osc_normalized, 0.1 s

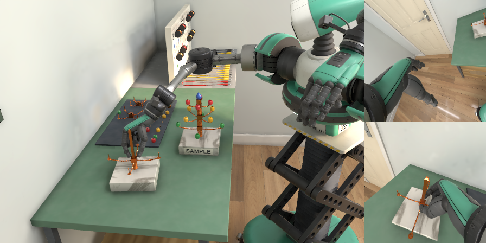R 683 -214 918, 28 40 -87, 83 -56 1, 9, tips 15 31 124, 15 65 125, 7 45 63, -10 42 57, -22 41 52. L 401 269 1187, 0 0 -100, -100 0 0, 96, tips 15 12 123, 21 -106 124, 4 -106 125, -13 -107 122, -28 -104 102. Base. Camera 996 698 1537, -43 -77 -47, -86 51 -6

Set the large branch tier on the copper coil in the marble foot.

[-0.055, -0.071, 0.029, -0.029, 0.010, 0.015, 0.71, 0.000, -0.011, 0.000, 0.001, 0.011, -0.001, 0.000, 0.000, 0.012, 0.001, -0.006, 0.013, -0.003, -0.007, 0.005, 0.000, 0.000, 0.000, 0.000, 0.000, 0.000, -1.00, 0.000, 0.000, 0.000, 0.000, 0.000, 0.000, 0.000, 0.000, 0.000, 0.000, 0.000, 0.000, 0.000, 0.000, 0.000, 0.000, 0.000, 0.000]
